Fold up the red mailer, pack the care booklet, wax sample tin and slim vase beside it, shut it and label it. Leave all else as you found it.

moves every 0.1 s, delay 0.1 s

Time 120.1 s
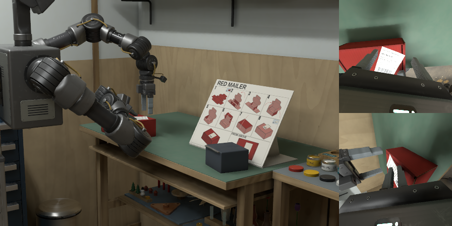C511 R462612790555551566479585451011e468613691 L475609803500600499524499403092e415517814

Le501501499
hold
hold
L500506500500500500495
L500513500499500500500
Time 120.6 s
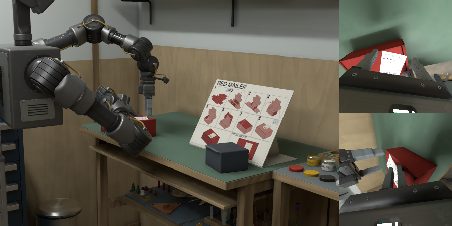C511 R462612790555551566480585451011e468612691 L476610804500600500515500401092e417518813

L500514500
L500509501
hold
hold
hold
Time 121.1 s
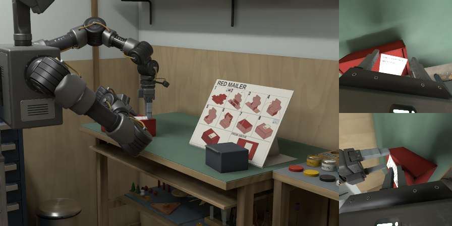C511 R462612790555551566480585451011e468612691 L476614804500600499515499401087e417521814

R500489496500500501503 L496486502499493500460
R503477491500498500500 L491474505497485500460
R508475489503489495500 L485472508494474499460
R512482491506478489500 L481482510493466499500
R513489496506476487500e453546475 L483492509493468500460
R513494497504481490500 L489496507495476500460
